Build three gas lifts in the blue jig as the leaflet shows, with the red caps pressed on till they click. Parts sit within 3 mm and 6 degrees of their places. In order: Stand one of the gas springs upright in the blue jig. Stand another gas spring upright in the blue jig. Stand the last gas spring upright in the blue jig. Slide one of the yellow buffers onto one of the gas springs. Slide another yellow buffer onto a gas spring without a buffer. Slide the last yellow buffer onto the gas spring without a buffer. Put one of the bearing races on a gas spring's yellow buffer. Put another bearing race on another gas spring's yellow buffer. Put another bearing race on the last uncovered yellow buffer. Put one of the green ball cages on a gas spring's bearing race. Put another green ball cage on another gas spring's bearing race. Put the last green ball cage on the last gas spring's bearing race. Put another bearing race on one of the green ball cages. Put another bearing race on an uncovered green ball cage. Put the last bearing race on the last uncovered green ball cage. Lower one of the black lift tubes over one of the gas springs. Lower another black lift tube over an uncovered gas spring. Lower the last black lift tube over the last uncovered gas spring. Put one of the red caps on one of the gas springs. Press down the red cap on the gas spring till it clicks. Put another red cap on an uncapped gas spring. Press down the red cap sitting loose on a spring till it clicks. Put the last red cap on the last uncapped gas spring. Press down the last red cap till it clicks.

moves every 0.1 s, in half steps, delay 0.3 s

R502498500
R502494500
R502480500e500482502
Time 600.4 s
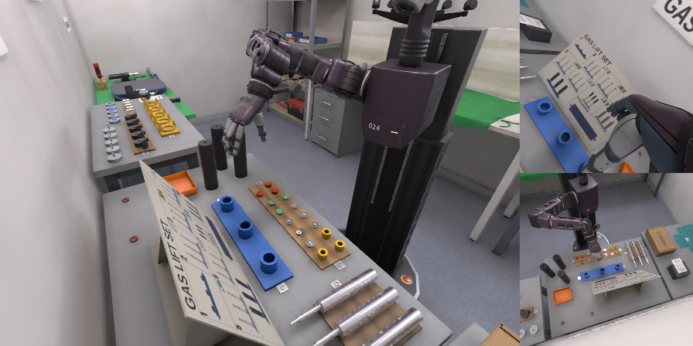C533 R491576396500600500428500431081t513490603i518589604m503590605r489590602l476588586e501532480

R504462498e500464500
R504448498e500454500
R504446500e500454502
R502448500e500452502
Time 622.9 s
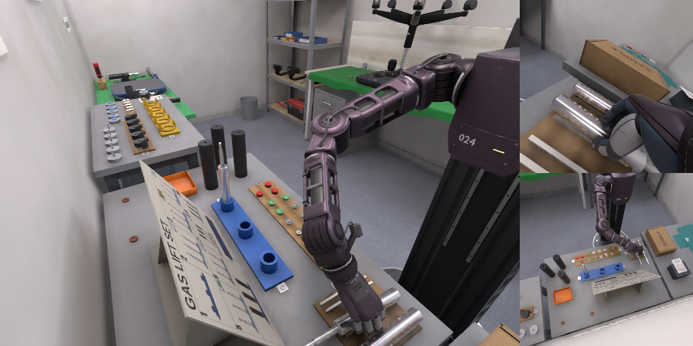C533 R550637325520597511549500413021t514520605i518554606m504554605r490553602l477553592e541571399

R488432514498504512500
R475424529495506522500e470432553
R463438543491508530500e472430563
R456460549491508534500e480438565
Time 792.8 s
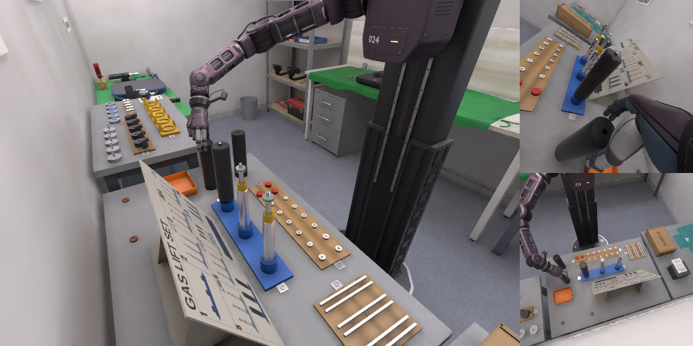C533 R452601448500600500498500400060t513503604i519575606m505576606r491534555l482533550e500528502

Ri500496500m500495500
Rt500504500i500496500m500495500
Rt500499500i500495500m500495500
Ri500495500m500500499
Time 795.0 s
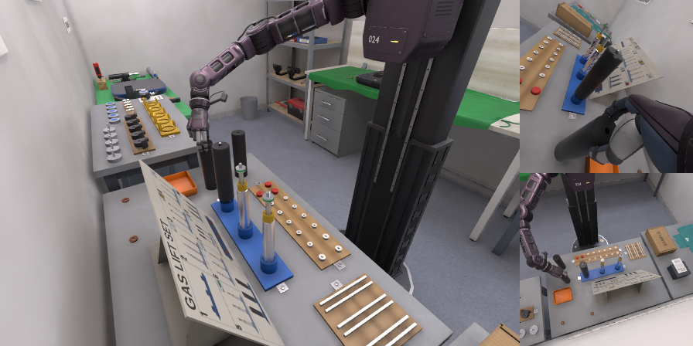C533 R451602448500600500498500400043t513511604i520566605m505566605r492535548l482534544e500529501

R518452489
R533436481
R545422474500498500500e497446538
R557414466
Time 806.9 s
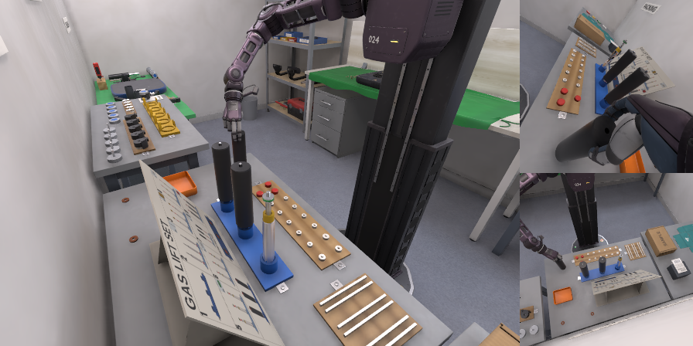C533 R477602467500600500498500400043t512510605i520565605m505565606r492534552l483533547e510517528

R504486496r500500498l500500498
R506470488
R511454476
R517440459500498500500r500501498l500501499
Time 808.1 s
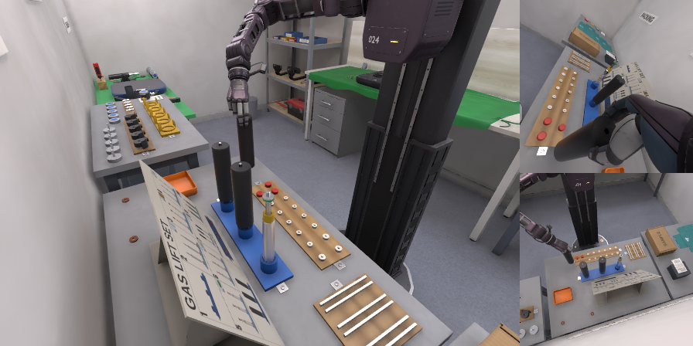C533 R486576443499600501500501400043t513510605i521565605m505565606r492535547l482535543e505507524

R537428413498498500500
R535430411498498498500
R533432411
R531434407500498500500e477466417
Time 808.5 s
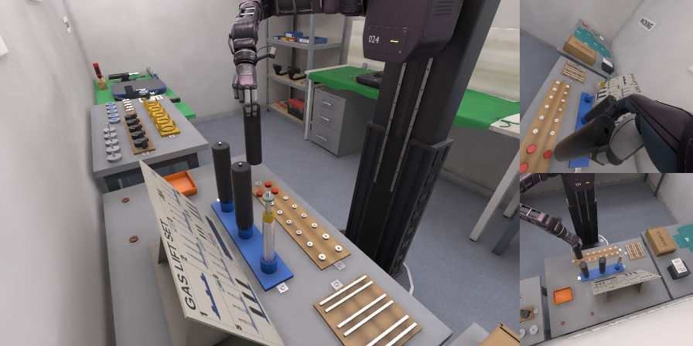C533 R493562426499600500501500400043t513510605i521565605m505565606r491535547l482535542e499503513

R529438403t503524495r500501500e479464409
R525444401500498500500e485472405
R522448397e491474402
R516458394498498500500e500478398
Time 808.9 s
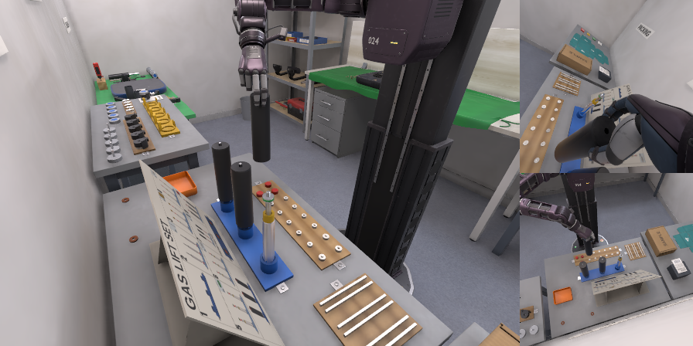C533 R499550407500600501503501400043t513510605i521565605m505565606r491535547l482535542e494497496

R512460392498498502500e506482396
R510468390e512490396
R506472392498498502500e520492395
R503478400e523500407
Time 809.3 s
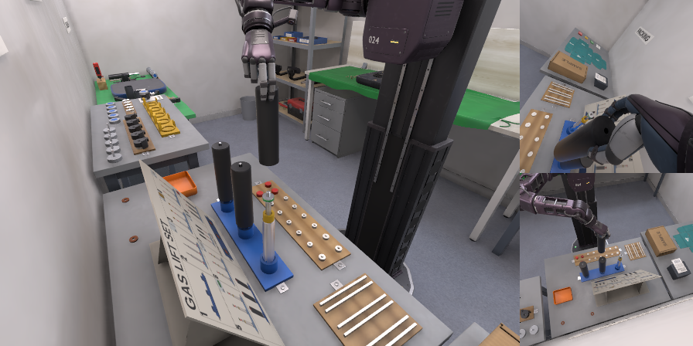C533 R502540383500600500504500400043t514510605i521565605m505565606r491536547l482535542e493492475

R501482412500498500500e527502415
R500486432e524504431
R502490450t500524495m500488496e522502449
R501492470498500502500e513504470
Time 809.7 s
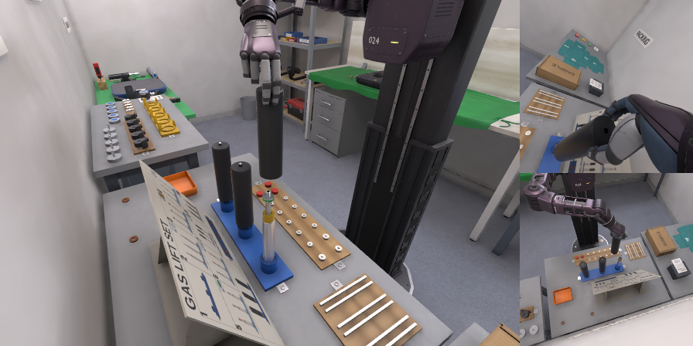C533 R502537363500600501506501400043t514510605i521565605m505565606r491536547l482535542e498491455

R501494484e509498484
hold
hold
hold
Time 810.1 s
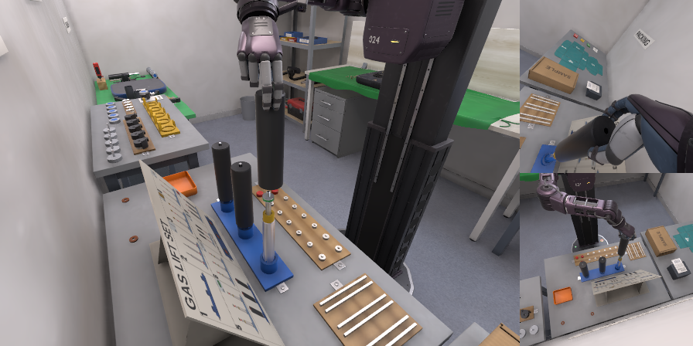C533 R502536357500600500506500400043t514510605i521565605m505565606r491536547l482535542e501492447

R504496500
hold
R506496500
R506496502
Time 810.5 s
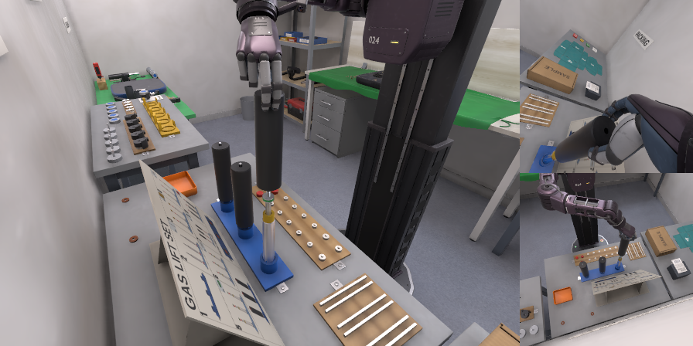C533 R502536357500600500506500400043t514510604i521565605m505565606r491536547l482535542e501492447

hold
hold
hold
R502514500
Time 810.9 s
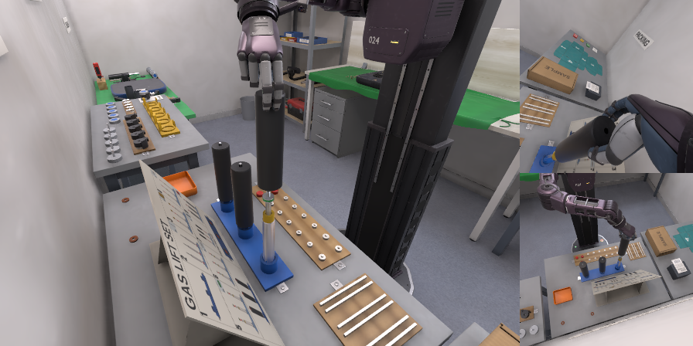C533 R502536357500600500506500400043t514510604i521565605m505565606r491536547l482535542e501492447

R500532500
R500540500
R500536500
R504538500
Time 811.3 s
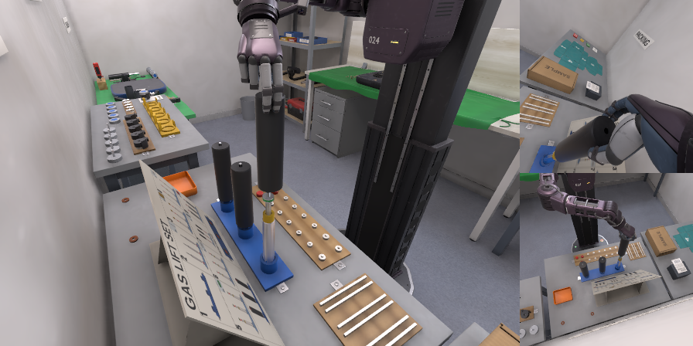C533 R502539358500600500506500400043t514510604i521565605m505565606r491536547l482535542e501494447

R504540500
R504546500
R504548500
R504546500
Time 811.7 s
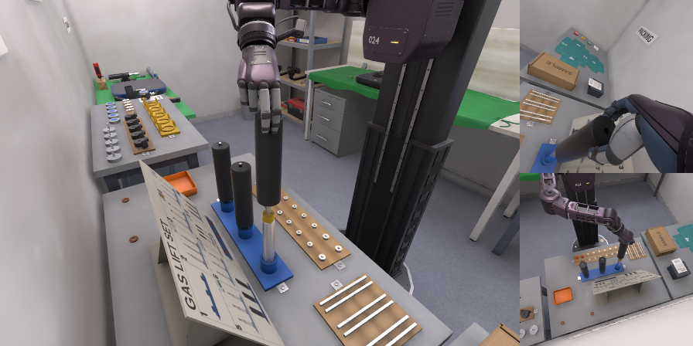C533 R502548357500600500506500400043t514510604i521565605m505565606r491536547l482535542e500499447

R504542500e502520496
R504540500e504520498
R504546500e504526496
R502560500e506536496
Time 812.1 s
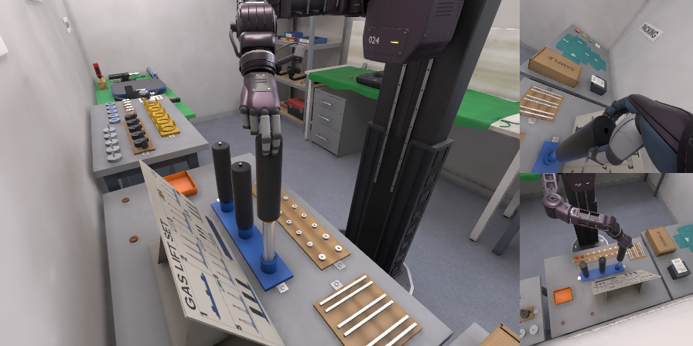C533 R502558357500600500506500400043t513510604i521565605m505565606r491536547l482535542e501504446

R502578502e510550494
R502578500e514550492
R504578500e516548491
R504562500e514540490
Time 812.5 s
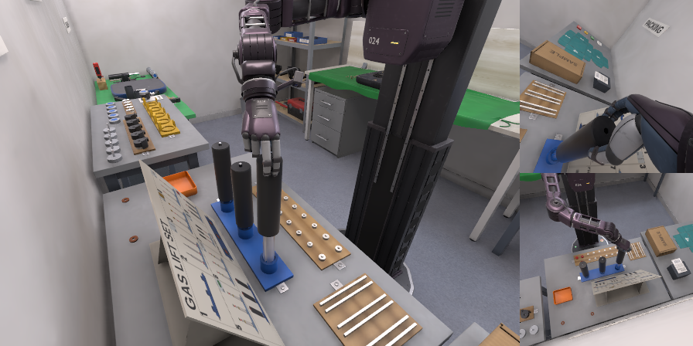C533 R502571357500600500506500400043t513510604i521565605m505565606r491536547l482535542e502512445

R504544502e510526494
R504528502e508518498
R502520500t501518498i498490499m500491498e508514496
R502512500t500506500i499497500m500497500e504508496
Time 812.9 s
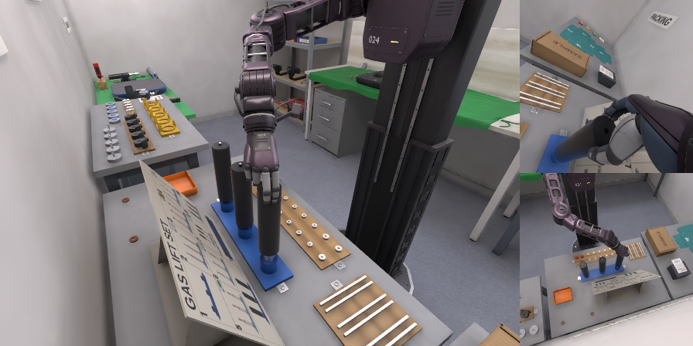C533 R502585357500600500506500400043t513510604i521565605m505565606r491536547l482535542e505520444

Rt500499500i500501500m500501500
Rt500497500i501503500m500503500
R502500500t500496500i500505500m500505500
Rt500490499i500512499m500513499r500498502l500499503
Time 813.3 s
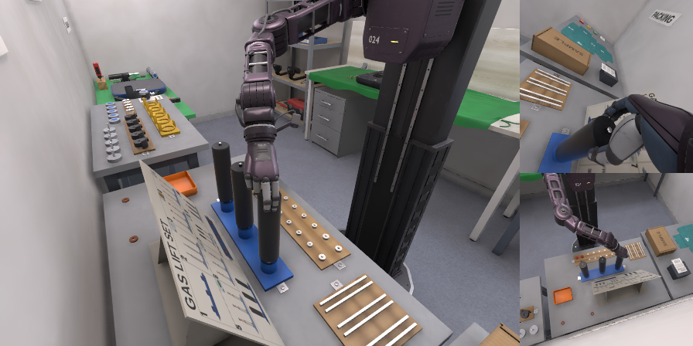C533 R502588357500600500506500400045t513508605i520566606m505566606r491536547l482535542e506522443

Rt500493500i499510500m500511500r500497503
Rt500496500m500506500r500500504l500498505
Ri500501500m500501500r500500503l500499502
R502486500t500501500r500500502
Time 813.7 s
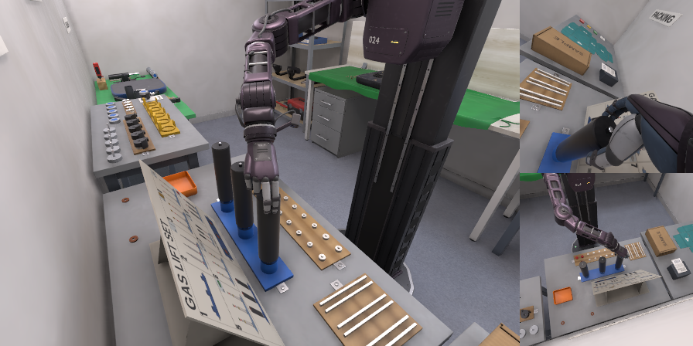C533 R502588357500600500506500400066t513500604i520578605m505578606r492534549l482534545e506522443

R502462500r500500502l501500501
R502432500t500512500i500489500m500489500r500499504l501500503
R504406500500504500500i500487500m500488500
R503400518500508500500t500511500i500488500m500488500e471430529
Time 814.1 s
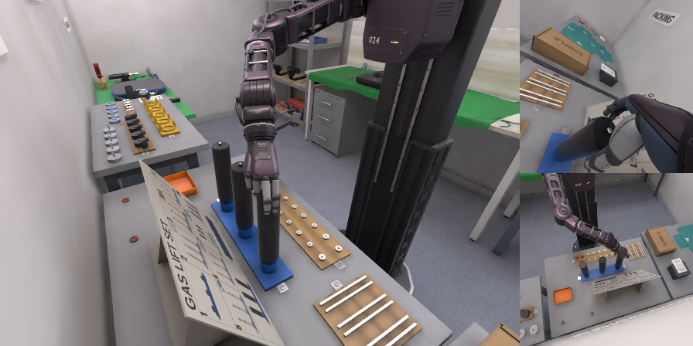C533 R502585357500600500506500400065t513500605i520577605m505578606r492534552l482533547e505520443

R504412546500512500500t500504500i500495500r500500501l500500501e464428553
R503438578500514500500t500503500i500497500m500496500e461442581
R504462604500514500500t500503500e462456601
R504484618500512498500t500504500e468472609
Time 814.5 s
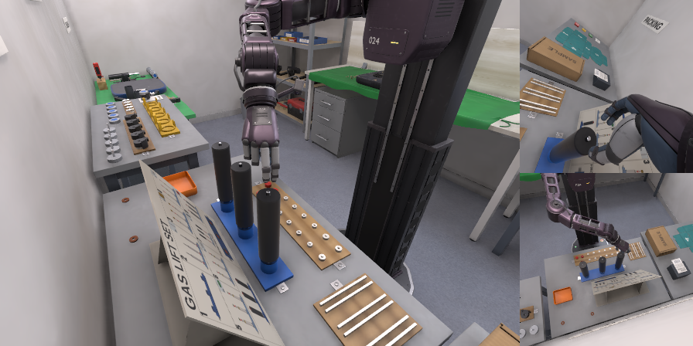C533 R502567361499600500501500400040t513512605i520564605m505565606r492533555l482533550e499507450

R504496620500512498500t500505499i499497500m500497499
R504500620502512498500t500501500i500499500m500499500
R506502618502512500500
R506502618502512500500i500501500m500501500
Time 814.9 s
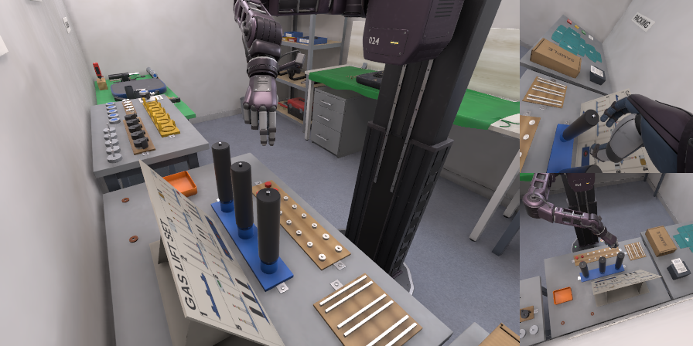C533 R502561386500600499490499400033t513517604i520562605m505562605r492534556l482533550e493501471

R504502620502512500500
R504504620502512498500
R504506620502512498500e534502623
R506516618502512500500e544506620
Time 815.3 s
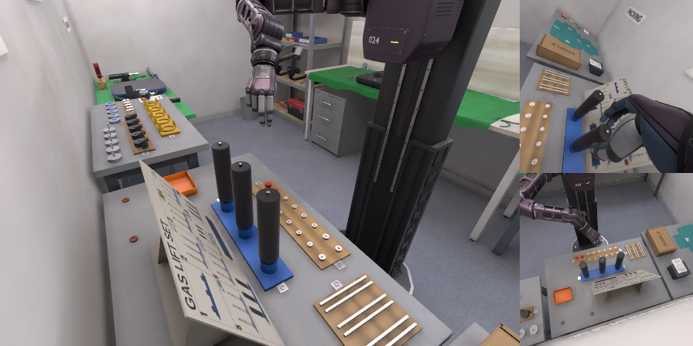C533 R502561407499600499483499401034t513516605i520562605m505562605r492534556l482533550e493501495

R504532610502514500500e550514608
R505556598502516500500e551524592
R503580580502516498500e542530563
R502598556500516500500
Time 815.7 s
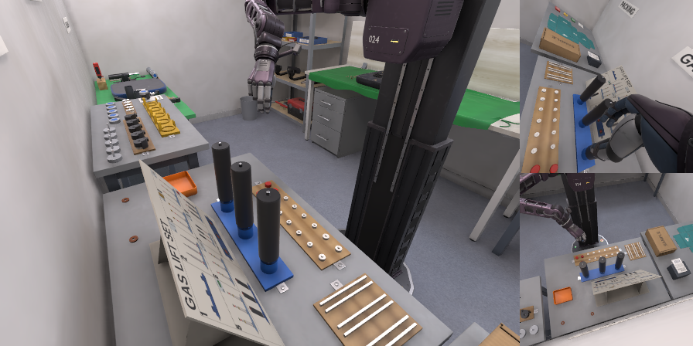C533 R502564431499600499474499403034t513516605i520562605m505563605r492534556l482533550e501503518

R501610534500514500500
R501616516502514500500
R502618504502512500500
R502616498500512500500
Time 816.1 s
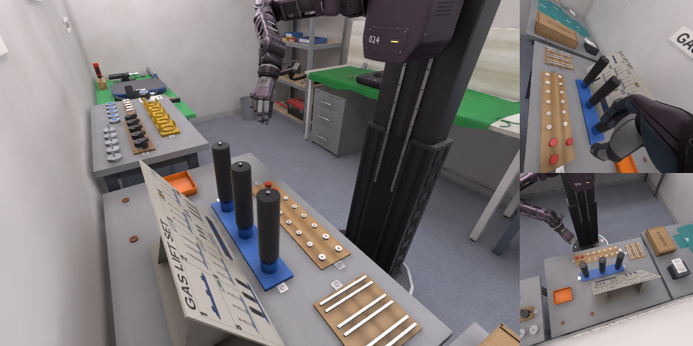C533 R503586445500600499462499407034t513516605i520562605m505563605r492534556l482533550e508511527

R502618498500512500500
R500614500500512502500e509572468
R500610500500512502500
R502592498500510502500
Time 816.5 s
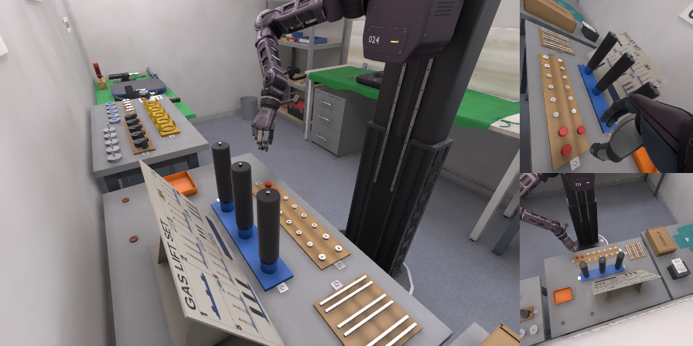C533 R503610445501600500455500411034t513516605i520562605m505563605r492534556l482533550e508525521

R502568498500508500500
R502538498
hold
R500502498
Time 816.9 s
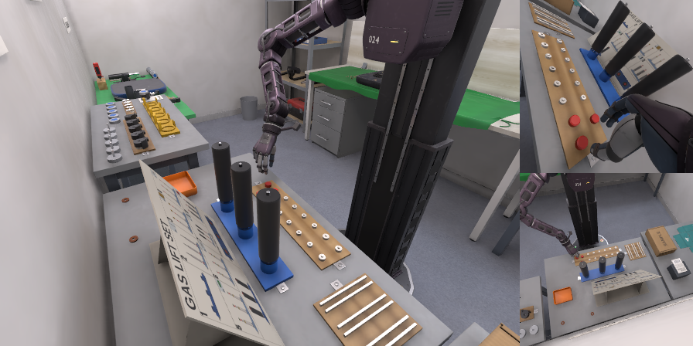C533 R503626445500600500449500414034t513516605i520562605m505563605r492534556l482533550e511538516

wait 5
R498498498
hold
hold
hold
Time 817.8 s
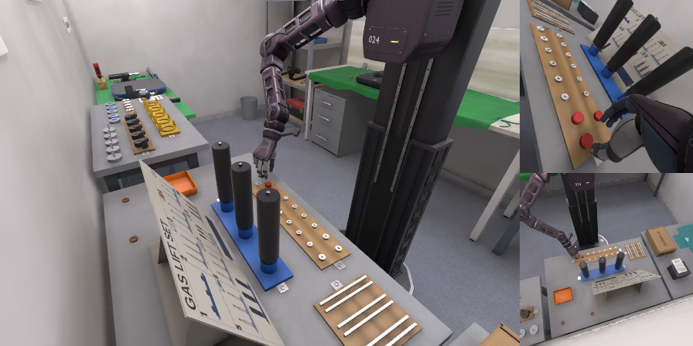C533 R502628445500600500449500414034t513516605i520562605m505563605r492534556l482533550e511540515

R504514500
R504530500
R506544500
R504546500
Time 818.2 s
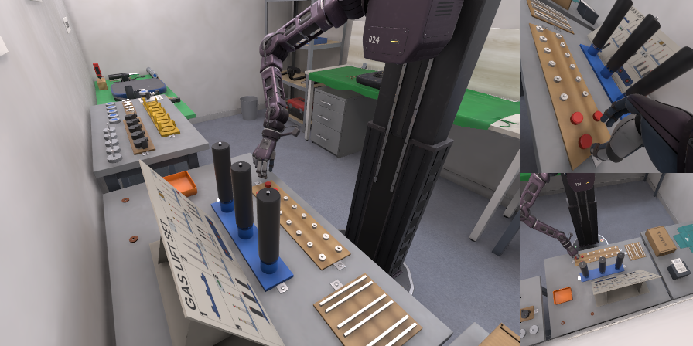C533 R502628445500600500449500414034t513516605i520562605m505563605r492534556l482533550e512540515

R504538500
R500526500t500506500i500495500m500495500
R502514498
R500506498i500495500m500495500
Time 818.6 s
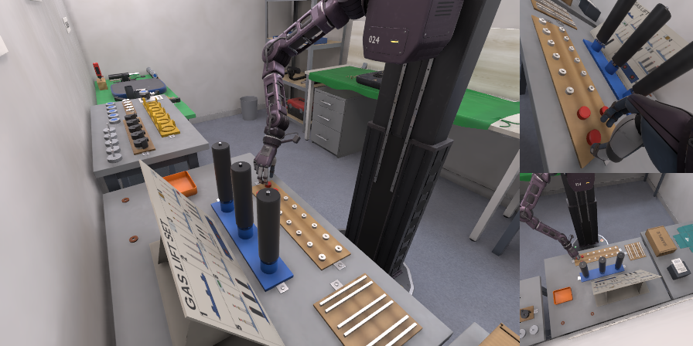C533 R503637445500600500449500414034t513516605i520562605m505563605r492534556l482533550e515546512

Rt500505500i500495500m500495500
Rt500505500i500495500m500495500
Ri500495500m500495500
Rt500501500i500499500m500499500
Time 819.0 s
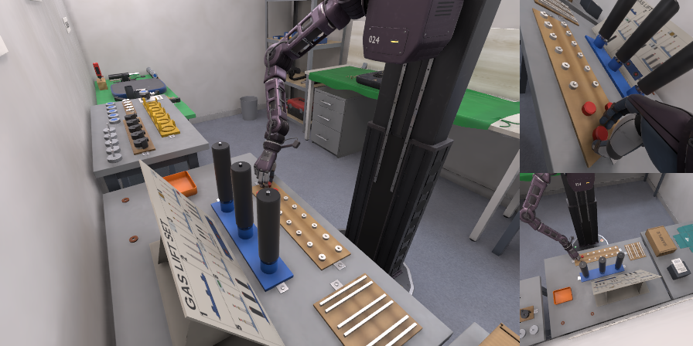C533 R503640445500600500449500414023t513522605i520557605m505557605r492534556l482533550e515548512

Rt500506498i500498499m500498499r500500499l500500499
Rt501511497i499496499m500497498r500500497l501500498
Rt501510497m500496498
R502490500t501510497i499494498m500495498l501500498
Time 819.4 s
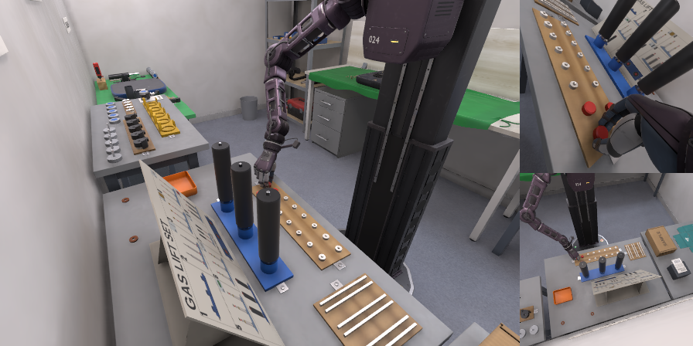C533 R503640445500600500449500414020t513522605i520554606m505555606r492534556l482533550e515548512

R502476500t500509498i499494498r500500498l500500498
R498454496r500500498e480466511
R492430492r500500498l500500498e472452513
R487412484e468442513
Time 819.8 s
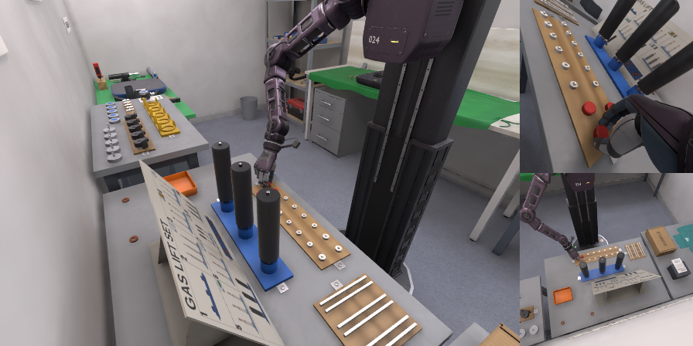C533 R503639445500600500449500414018t513524604i520554605m505555605r492533553l483533548e515546513

R477402475t501510498r500500498l501501498e466436507
R469396469e464432501
R465394465e466434495
R463394463t502510497r500501498l500500499e468434493
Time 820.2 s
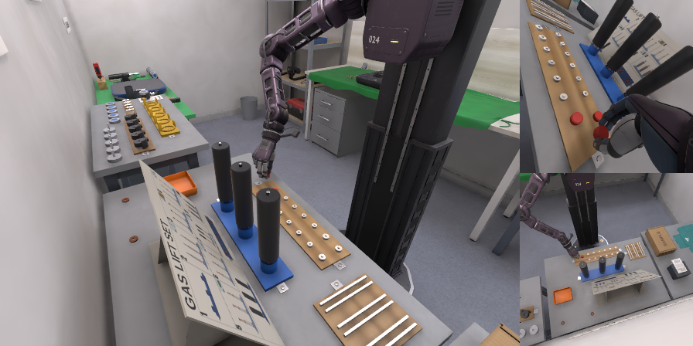C533 R500621442500600500449500414018t512524605i520554605m505554605r492533551l482533545e509535515

R463396463500502500500e472436491
R461396461
R461398459
R456402454
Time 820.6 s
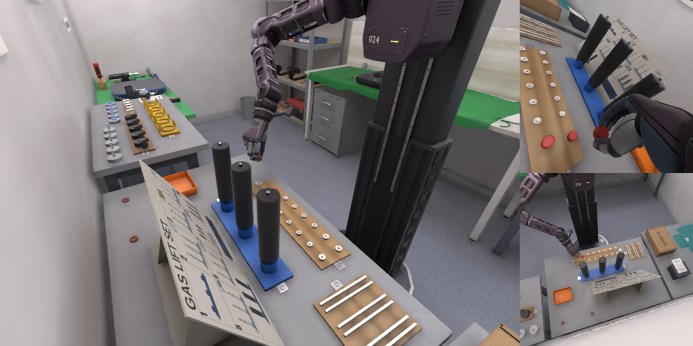C533 R493603436500600500449500414018t513524605i520554605m505554605r492534549l482534544e502522513

R450410448
R442426442
R436444438e478460443
R442466442e482474443
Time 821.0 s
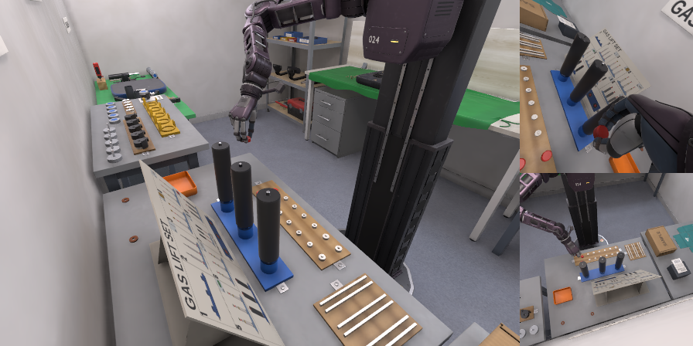C533 R483581427500600500448500415018t513524604i520554605m505554605r492534548l482534544e498511509

R456486454e488486454
R475498473
hold
hold
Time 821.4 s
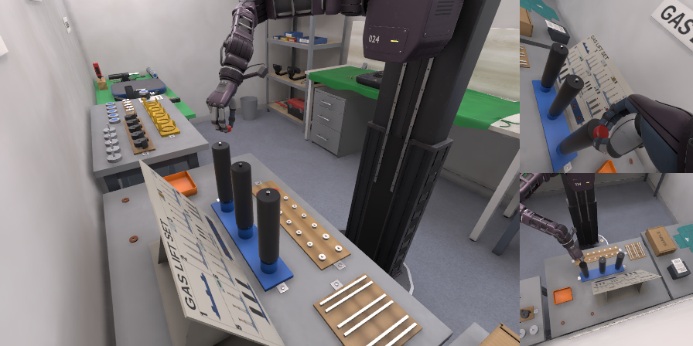C533 R472573416500600500448500414018t513524604i520554605m505554605r492534548l482534544e494505497

hold
R502500500
R502504498
R502520498500500502500
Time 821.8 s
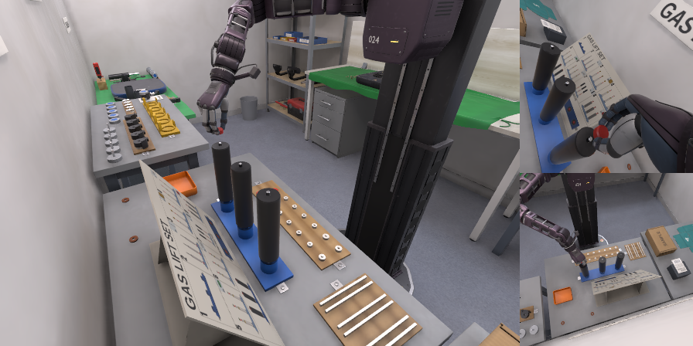C533 R470573414500600500448500415018t513524604i520554605m505554605r492534548l482534544e494505496

R502538498500500504500
R502538500
R502528498500500502500
R502516498
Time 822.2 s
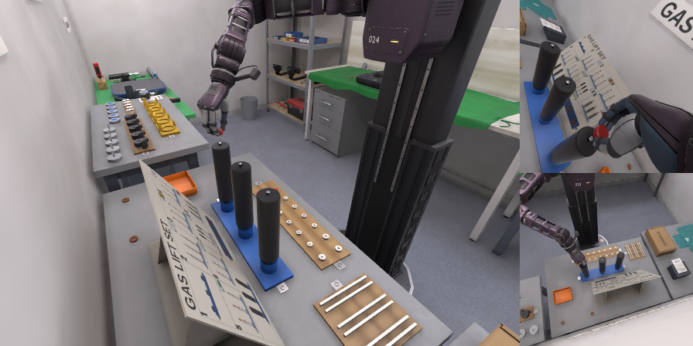C533 R470577414499600500448499415018t513524604i520554605m505554605r492534548l482534544e494507495

R502512498t500507498i500496499m500496499r500501499l500501499
Rt500502500i500499500m500499500r500501500l500501500
R502504500t500499500i500501500m500501500r500499500l500500501
Rt500497500i500504500m500503500r500499500l500499501
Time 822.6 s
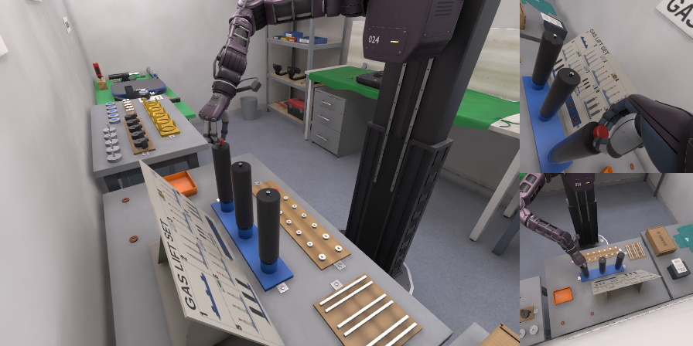C533 R470581414498600500448499415018t513524604i520554605m505554605r492534548l482534544e494510494

Rt500495500i500505500m500505500l500499500
Rt500495500i500506500m500506500r500500503l500500501
R504500498m500504500l500500503
Rt500499500r500500506l500499503
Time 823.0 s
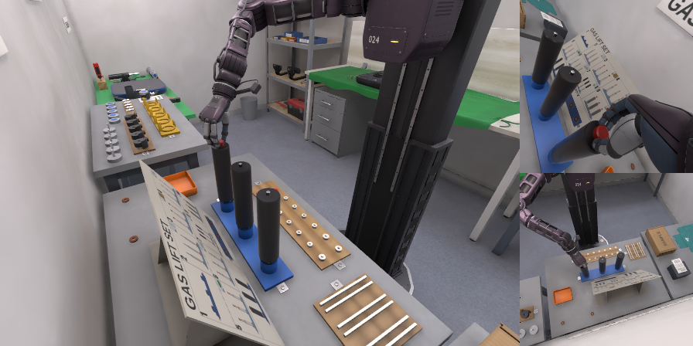C533 R469582414498600500448499415022t513521605i520556605m506556605r492534548l482534544e494511494

Rl500500502
Rl500500501
Rr500500502l500500501
R504498500l500500501
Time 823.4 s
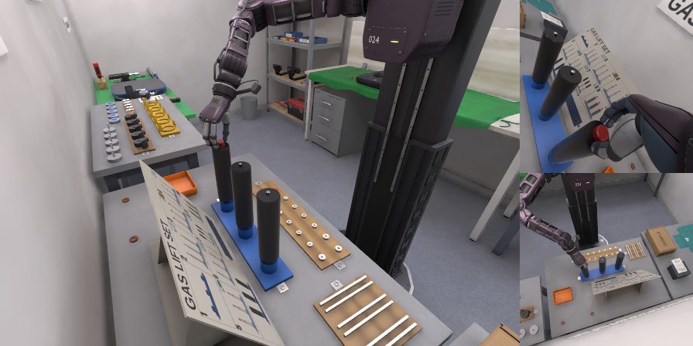C533 R470582414498600500448499415031t513517605i520561605m506561605r492534553l482533547e494511494

Rl501500503
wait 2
R502490498
R502480498500500498500
R502478498
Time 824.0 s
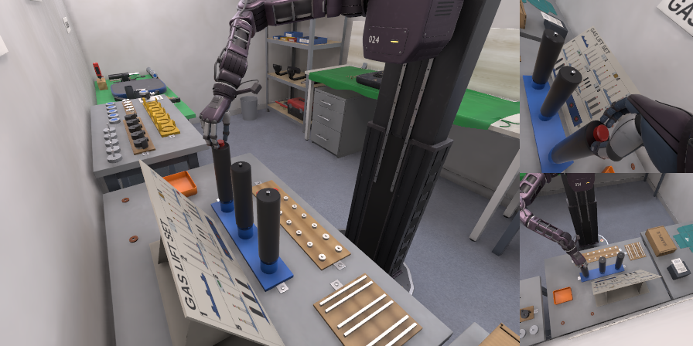C533 R470582414498600500448499415031t513518605i520561605m506561605r492534555l483533550e494511494

R502482498502500498500
hold
hold
R504498500
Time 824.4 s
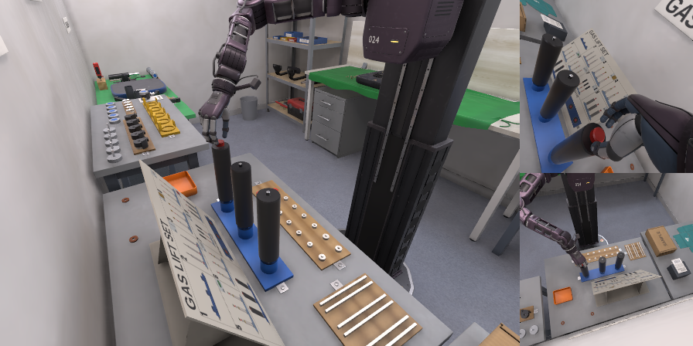C533 R470578414500600500448500415031t513518605i520561605m506561605r492534555l483533550e494509495

Rt500505500i500495500m500495500
hold
Rt499505500i500495500m500495500
Rt499505500i500495500m500495500
Rt500504500i500495500m500495500
